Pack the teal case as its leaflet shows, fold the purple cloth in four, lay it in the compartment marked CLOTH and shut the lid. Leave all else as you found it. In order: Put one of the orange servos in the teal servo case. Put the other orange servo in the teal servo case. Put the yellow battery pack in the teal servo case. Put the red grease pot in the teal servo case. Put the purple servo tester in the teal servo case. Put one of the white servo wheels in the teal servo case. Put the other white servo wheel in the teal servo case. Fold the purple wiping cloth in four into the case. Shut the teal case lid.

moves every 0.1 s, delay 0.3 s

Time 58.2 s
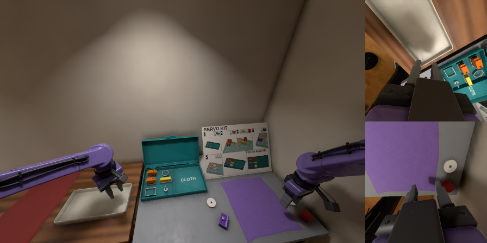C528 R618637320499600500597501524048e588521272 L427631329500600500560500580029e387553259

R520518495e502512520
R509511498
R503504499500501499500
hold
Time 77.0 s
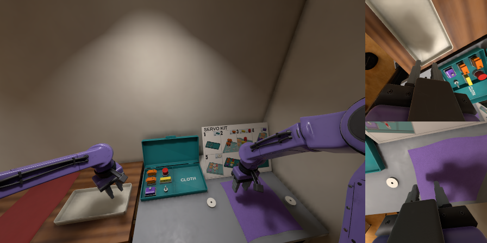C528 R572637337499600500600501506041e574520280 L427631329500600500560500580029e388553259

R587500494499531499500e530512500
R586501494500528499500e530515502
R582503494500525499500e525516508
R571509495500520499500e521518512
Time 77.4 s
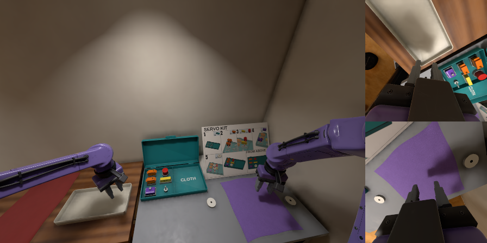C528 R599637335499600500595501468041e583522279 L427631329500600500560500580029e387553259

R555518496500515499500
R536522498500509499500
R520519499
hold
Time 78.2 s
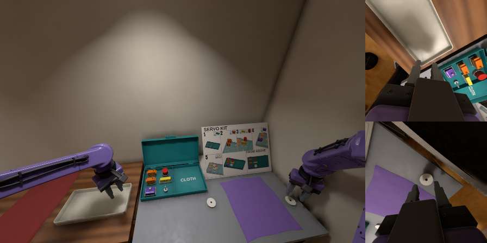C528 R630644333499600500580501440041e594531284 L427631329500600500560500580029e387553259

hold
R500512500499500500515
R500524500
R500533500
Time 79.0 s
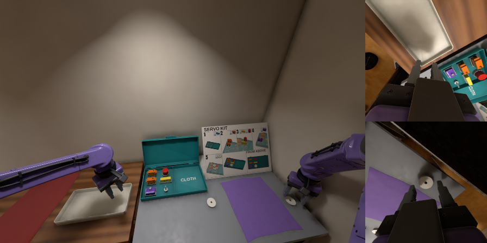C528 R630651333500600499580500440056e596536288 L427631329500600500560500580029e388553259

hold
hold
hold
R500500500500500500460
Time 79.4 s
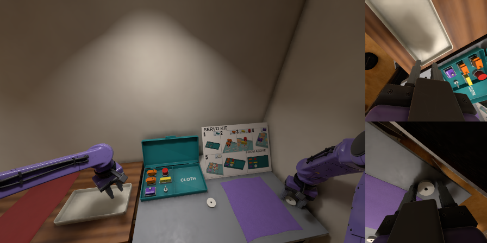C528 R630656333500600499580499440056e596538289 L427631329500600500560500580029e388553259

R500500500500500500460
R500500500500500500460
hold
R500491500
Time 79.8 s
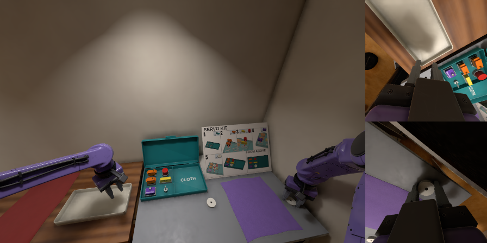C528 R630656333500600499580499440041e596538289 L427631329500600500560500580029e387553259

R500475499
R495457500500499500500
R485445500500498500500
R467448502500496500500
R447463504500494501500
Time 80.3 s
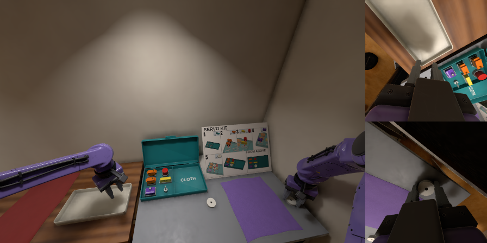C528 R630652333500600500580499440041e594534287 L427631329500600500560500580029e387553259

R430480506499491501500
R420492507499490501500
R416498507499488500500
R415500506500488500500
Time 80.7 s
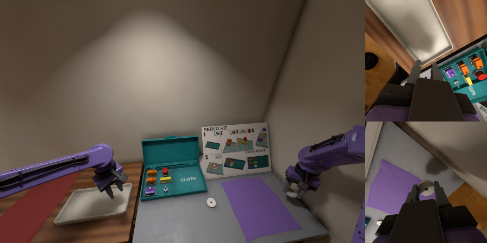C528 R620637334501600500583500444041e585524282 L427631329500600500560500580029e388553259

R414500506500487501500
R414500506500486501500
R414500507500486501500
R415501507500485501500
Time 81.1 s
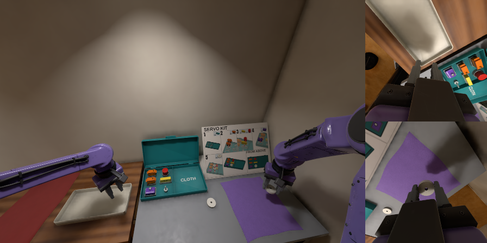C528 R595636336501600500589499454041e571520282 L427631329500600500560500580029e388553259

R414501506500485501500
R414501506500485501500
R414500506500485501500
R414500507500485501500
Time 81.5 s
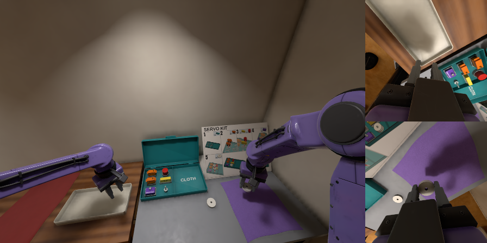C528 R568636339501600500595499468041e559519282 L427631329500600500560500580029e388553259

R414501507500485501500
R414501507500485501500
R413501507500486501500
R413500506500486501500
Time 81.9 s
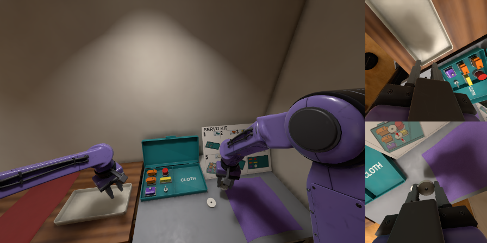C528 R542636341501600500599499484041e547520283 L427631329500600500560500580029e388553259

R413500506500487501500
R413500506500488501500e472521513
R415502506500489501500e479524518
R419503506500491502500e486528524
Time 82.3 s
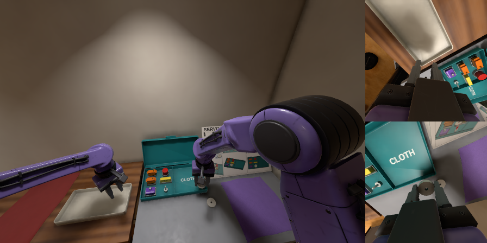C528 R515636343501600500600499499041e535525285 L427631329500600500560500580029e388553259

R431508506500493502500e487529523
R448516504500495502500e488529521
R466519503e491524518
R481518501e496518514
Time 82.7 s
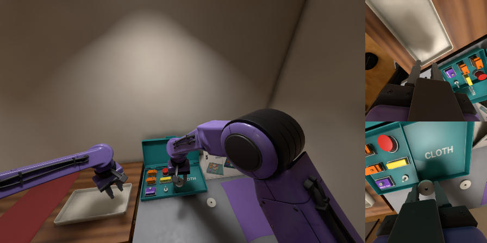C528 R490636345501600500599499511041e528533291 L427631329500600500560500580029e388553259

R490512501e500511509
R496507501e501506505
Re500503503
hold
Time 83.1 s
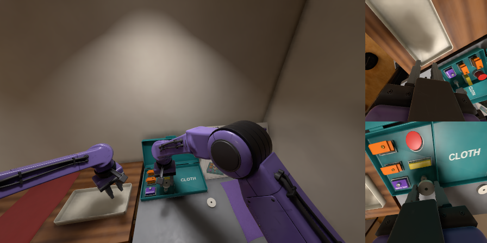C528 R479641346500600500599500514041e526540296 L427631329500600500560500580029e388553259

R500501499
hold
hold
hold
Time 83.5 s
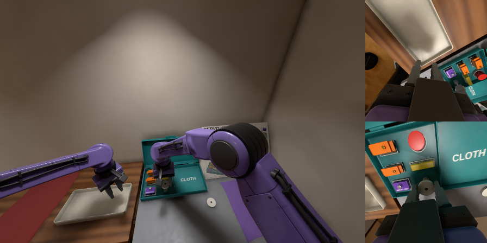C528 R478643346499600500599501514041e526540296 L427631329500600500560500580029e388553259

R500502499500500499500
R500505499
R500508499
R500510500500500499500
R500512500
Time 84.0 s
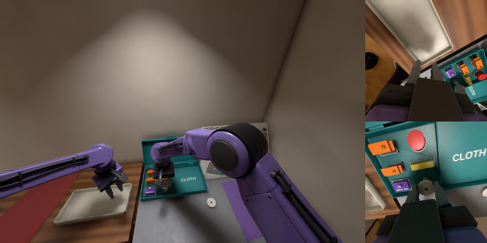C528 R478643346500600500599500514041e526540296 L427631329500600500560500580029e388553259

R500515500e500509507
R501517500e502510509
R500517500e504511510
R501512500
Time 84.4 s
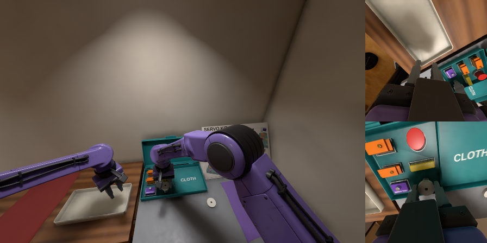C528 R478646346501600500599499514041e525542297 L427631329500600500560500580029e388553259

R500507499
hold
hold
hold
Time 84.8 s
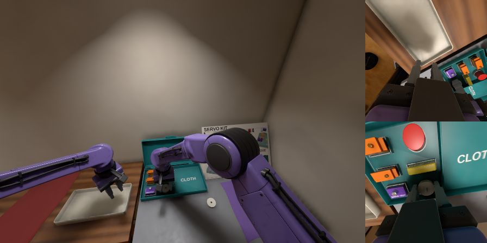C528 R478651346501600500599499514041e526545300 L427631329500600500560500580029e388553259

R500501499500500500510
hold
R500501500
hold
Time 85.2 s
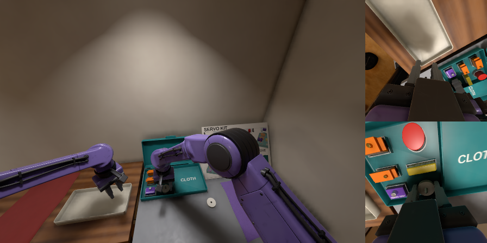C528 R478651346501600500599499514043e526545300 L427631329500600500560500580029e388553259

R500491501
R500476500
R500464500500495500500
R501460500500486500500
R503465500500476500500
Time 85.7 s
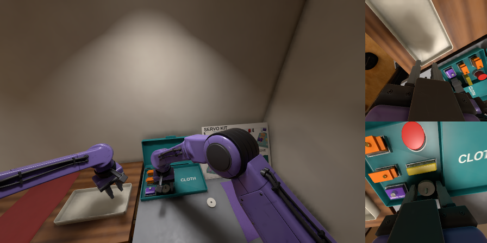C528 R478651346501600500599499514051e526544299 L427631329500600500560500580029e388553259

R505473500500467500500
R507480500499463500500
R508485500499461500500
R509487500499461499500
